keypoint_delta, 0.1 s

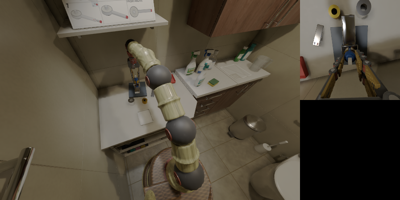R -126 595 716, 0 100 0, -99 0 -12, 32. Base. Camera 756, 0 79 61, 100 0 0

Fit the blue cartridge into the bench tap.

R500500500510500502490500499
